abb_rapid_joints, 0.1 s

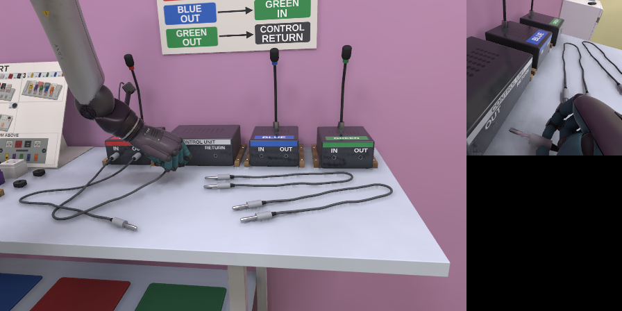R joints 10 70 11 87 72 -40 1, 651 -117 23, 43 6 -90, 14 -99 0, 2, tips 18 34 106, 18 57 108, 7 45 63, -10 43 56, -22 42 50. Torso joints 761. Base. Camera -102 -515 328, 90 30 -32, 30 -95 -5
MoveAbsJ [10.2,69.6,10.6,86.7,72.4,-40.0,0.6], vmax, fine, tool0;
g_MoveTo 1.9;
Set_thumb [18.3,34.1,106.0];
Set_index [18.5,57.1,107.5];
Set_middle [6.6,44.7,62.7];
Set_ring [-9.9,43.3,55.7];
Set_little [-22.1,41.6,50.2];
Set_torso [761.4];
Set_base [0.0,0.0,0.0];

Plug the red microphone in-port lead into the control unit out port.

MoveAbsJ [10.0,70.7,10.8,84.4,73.8,-39.9,-1.3], vmax, fine, tool0;
g_MoveTo 0.1;
Set_thumb [18.8,41.4,102.8];
Set_index [20.0,49.9,104.3];
Set_middle [6.6,44.7,62.8];
Set_ring [-10.0,43.4,55.6];
Set_little [-21.7,41.7,50.1];
Set_base [0.2,0.0,0.0];
